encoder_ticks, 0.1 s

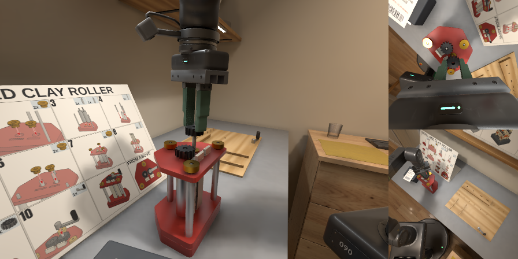R joints 13 25 84 0 72 -35, 494 -168 211, 0 0 -100, 38 -92 0, 30. Torso joints 424. Base. Camera 561 150 291, -20 -94 -28, -98 19 4
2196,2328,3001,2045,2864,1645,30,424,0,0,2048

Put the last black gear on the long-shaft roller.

2197,2333,3009,2046,2851,1644,20,424,0,0,2048
